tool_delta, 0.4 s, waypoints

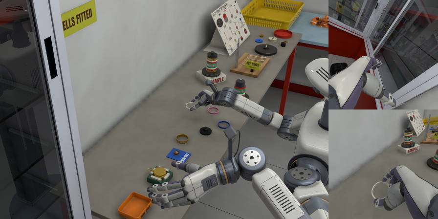R 134 1029 1630, -74 66 11, 13 -1 99, 37, tips 16 9 124, 15 80 125, 6 44 69, -10 41 61, -21 40 55. L -4 695 754, -82 31 47, 50 0 87, 96, tips 15 12 123, 21 -106 124, 4 -106 125, -13 -107 122, -28 -104 102. Base. Camera 1127, 0 54 84, 100 1 0

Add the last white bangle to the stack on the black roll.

R450604406481500517486t500505500i501495499m500500499r500500500l500500500 L500500500 B500500500
